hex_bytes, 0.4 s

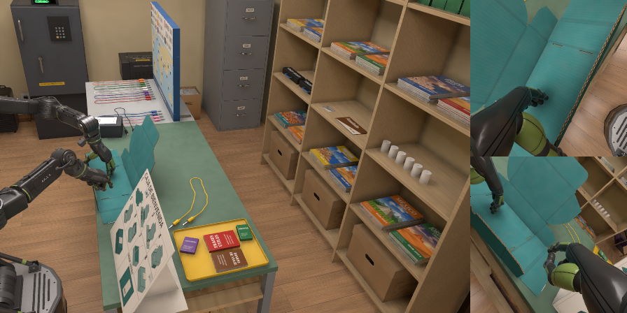R -457 931 1189, -1 100 -1, 76 1 65, 0, tips 33 78 95, 29 110 121, 6 40 64, -10 37 58, -22 37 54. L -549 1009 1460, -41 91 3, -91 -41 4, 96, tips 15 12 123, 22 -106 124, 4 -105 125, -12 -107 121, -28 -103 103. Base. Camera 1899, 4 52 85, 100 -7 0

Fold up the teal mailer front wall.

5CDA1183B7C78077DAFEA8008008008008008008008008008008008008008008007FD7F38008008008000008097EF7FE800800800800800800800800800800800800800800800
